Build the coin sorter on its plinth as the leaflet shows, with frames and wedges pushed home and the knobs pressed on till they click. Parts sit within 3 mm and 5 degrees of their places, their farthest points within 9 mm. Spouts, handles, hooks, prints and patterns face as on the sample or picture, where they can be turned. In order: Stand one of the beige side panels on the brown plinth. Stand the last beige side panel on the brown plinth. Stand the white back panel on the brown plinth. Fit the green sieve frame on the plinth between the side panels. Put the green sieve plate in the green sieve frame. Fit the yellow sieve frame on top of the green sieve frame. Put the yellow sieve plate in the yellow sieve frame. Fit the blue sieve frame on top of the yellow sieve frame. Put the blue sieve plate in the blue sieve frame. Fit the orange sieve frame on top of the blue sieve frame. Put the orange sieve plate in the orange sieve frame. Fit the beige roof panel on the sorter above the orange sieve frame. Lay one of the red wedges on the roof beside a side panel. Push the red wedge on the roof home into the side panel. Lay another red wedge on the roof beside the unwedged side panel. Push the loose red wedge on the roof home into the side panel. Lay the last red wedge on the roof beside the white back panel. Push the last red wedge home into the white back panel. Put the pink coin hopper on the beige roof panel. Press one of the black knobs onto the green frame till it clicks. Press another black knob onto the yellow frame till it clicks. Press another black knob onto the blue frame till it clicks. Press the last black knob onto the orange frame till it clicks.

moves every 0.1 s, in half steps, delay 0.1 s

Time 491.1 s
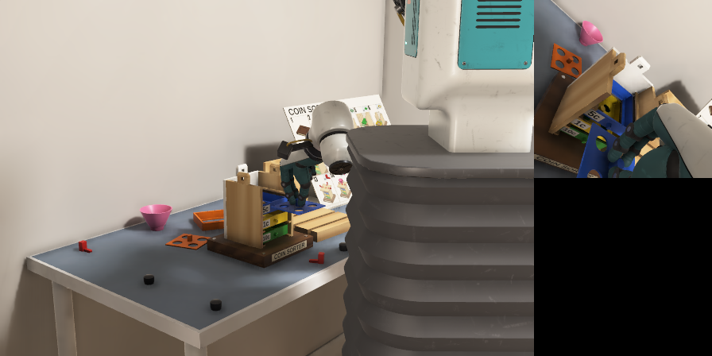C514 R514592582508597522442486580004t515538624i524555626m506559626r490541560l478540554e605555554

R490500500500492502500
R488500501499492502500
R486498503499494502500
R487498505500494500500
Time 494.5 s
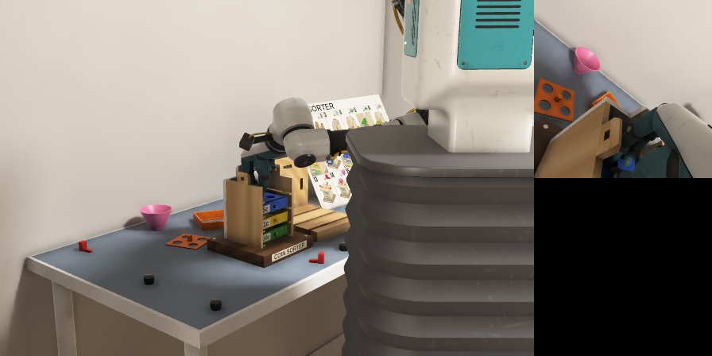C514 R493592600501598522439483578004t515538624i524555626m506559626r490541560l478540554e588550577

R506500499
R506500499
R506500499
R501500498
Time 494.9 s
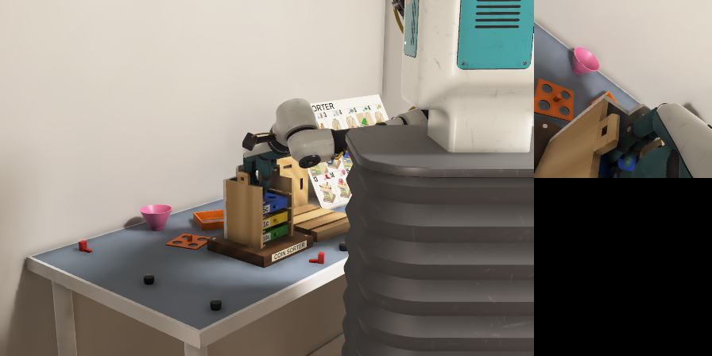C514 R494592600499598522439482578004t515538624i524555626m506559626r490541560l478540554e590548579

R500502498501500498500
R497502497501500496500
R495504497
R493510498501500496500
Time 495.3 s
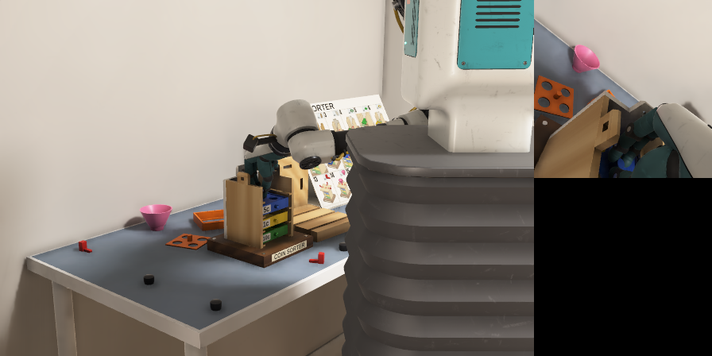C514 R494593600501598522439483577004t515538624i524555626m506559626r490541560l478540554e590549578

R491514498501498494500
R493514498
R495512497
hold
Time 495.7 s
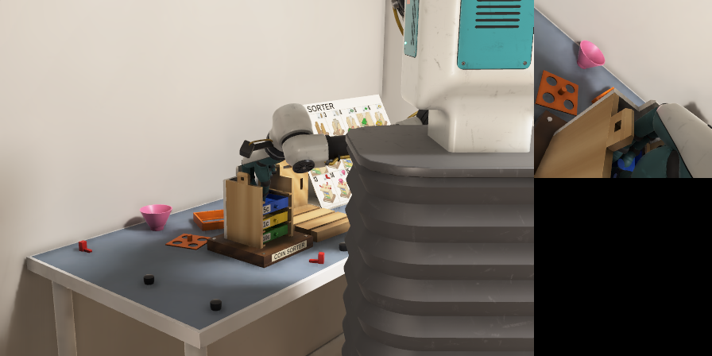C514 R493596600504597522438485577004t515538624i524555626m506559626r490541560l478540554e588552574

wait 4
R500498498
hold
hold
R500498498
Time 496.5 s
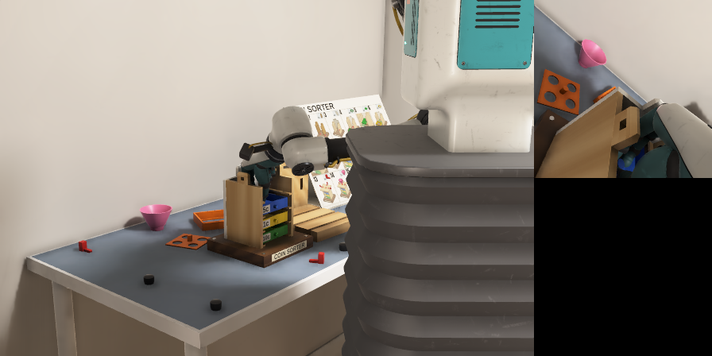C514 R493597600504597522438485577004t515538624i524555626m506559626r490541560l478540554e588553574

Rt501504499
Rt500501500i500499500m500499500
Rt500499500i500501500m500501500
Rt500497500i500503500m500503500
Rt500496500i500505500m500505500
Ri500504500
Rt500497500m500501500
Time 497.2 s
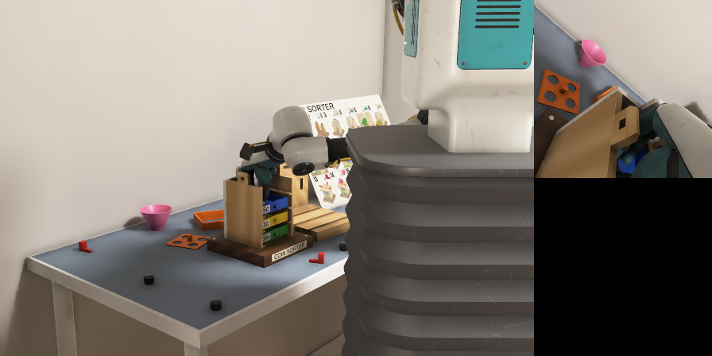C514 R493597600504597522438485577010t514535624i524559626m506562626r490541560l478540554e588553574

Rt500497500
R498496499
R500486498t501497500
R499474496i500501500
R502470493t501500501i500502500m500499500r500500502l500499502
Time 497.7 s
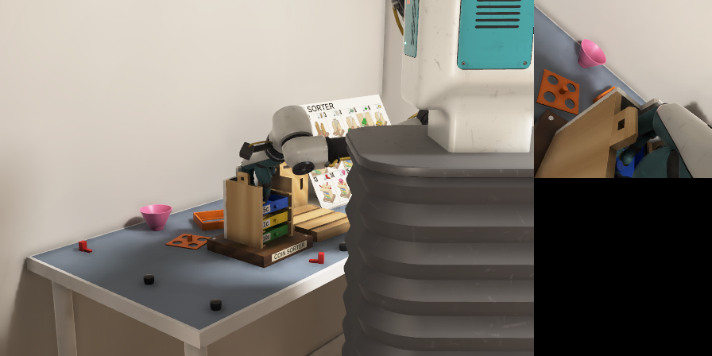C514 R493596600504597522438485577014t514532624i524560626m506562626r490541560l478540554e588552575

R509472487r500499505l500499504
R525482475i499501500
R542490461500500500500i499500500r500499503l501499503
R556496450r500500502l501500502
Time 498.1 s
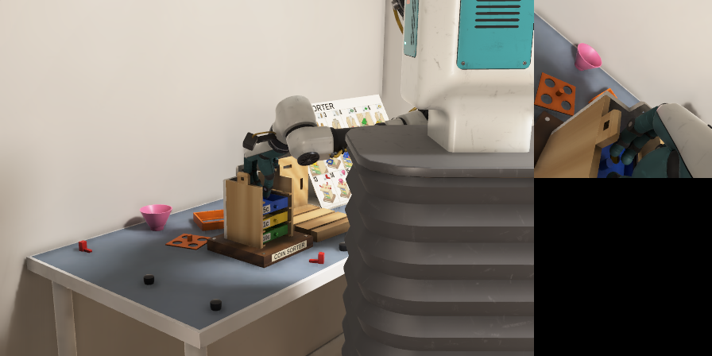C514 R496591598504597522438485577015t515532625i524562626m506562626r490540564l478539558e590549577

R562496442t500498500i500501500m500501500
R564492439
R563488438
R558482441
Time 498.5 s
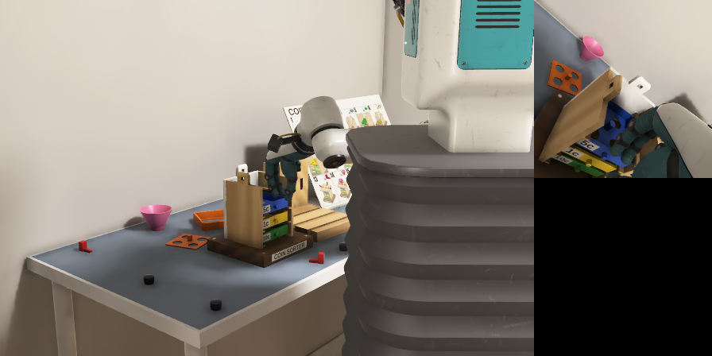C514 R508590587503597522438484577016t515531625i524562626m506562626r490540566l479539559e602551566

R552476444
R537478458
R526484469
R510490483
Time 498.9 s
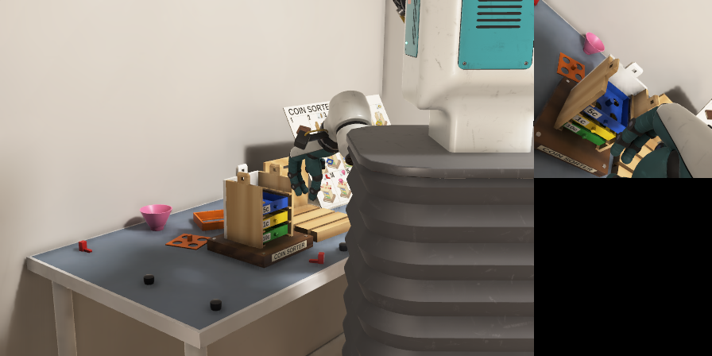C514 R520586576503597522438484577017t515530625i524563626m506562626r490540566l479539559e613552547

hold
R498498499
hold
hold
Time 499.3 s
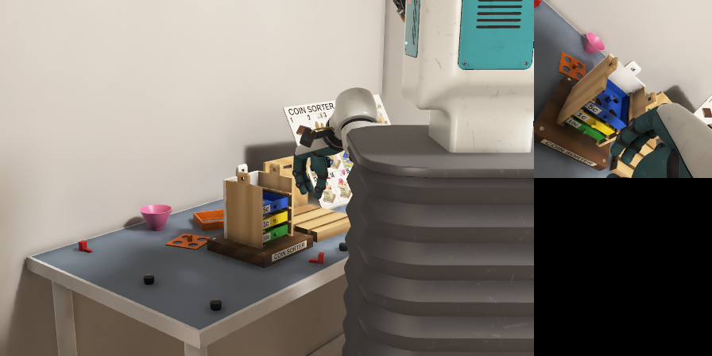C514 R521585574503597522438485577017t515530625i524563626m506562626r490540566l479539559e614552543

B499498502
B497494508
B495487517
B492479525
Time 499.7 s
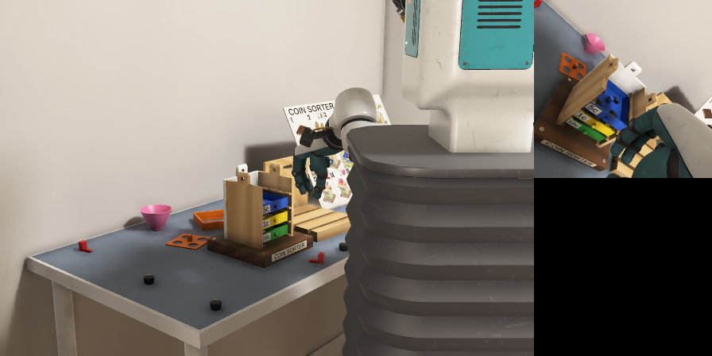C514 R521585575503597522437485576017t515530625i524563626m506562626r490540566l479539559e614552545

B489473532
B487469538
B487466542
B486464544
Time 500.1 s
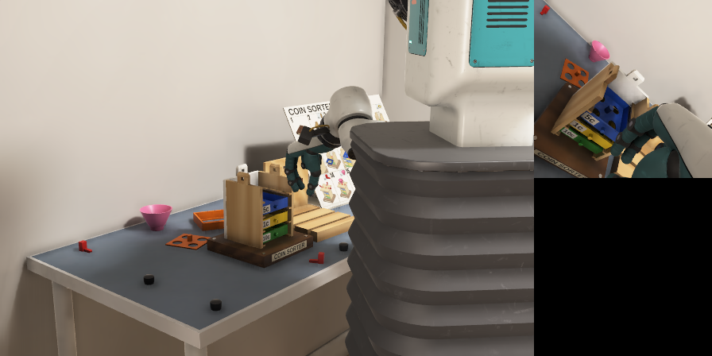C514 R517585581501597522430485570017t515530625i524563626m506562626r490540566l479539559e613552560

B486463545
B487465543
B488468540
B489472535
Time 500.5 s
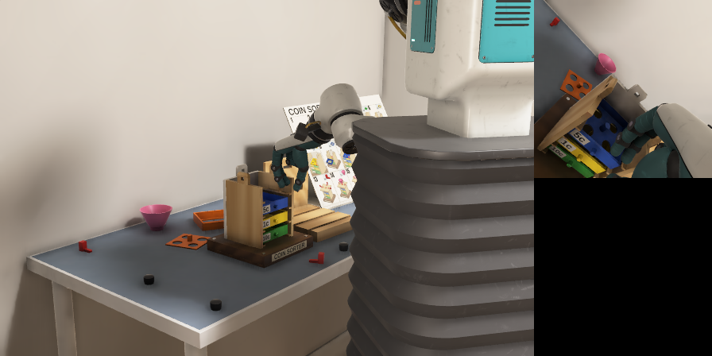C514 R510586590498598522421485560017t515530625i524563626m506562626r490540566l479539559e607552581

B491477528
B493483521
B496490513
hold
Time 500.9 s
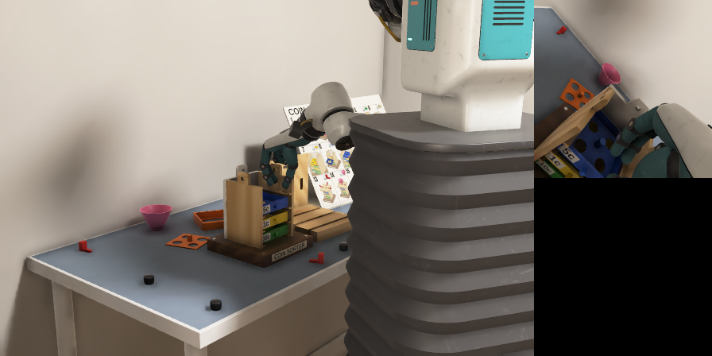C514 R504586595496598522416485553017t515530625i524563626m506562626r490540566l479539559e603552594

hold
hold
hold
hold
